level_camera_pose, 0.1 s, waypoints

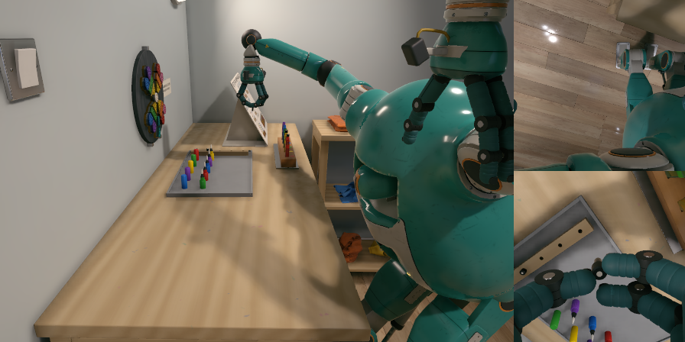R -17 251 1338, 0 100 -4, 86 -3 -51, 2, tips 0 -11 130, 12 10 132, -12 5 129. L 238 132 433, 0 100 0, -25 0 97, 126, tips 0 75 145, 12 -74 147, -12 -74 147. Base. Camera 441, 0 35 94, 100 0 0
R496563584500600496586497449002t500500500i500500500m500500500 L559533358500600500475500597126t500500500i500500500m500500500 B500500500

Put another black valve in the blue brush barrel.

R507556585501600495585496448000t500504498i500495498
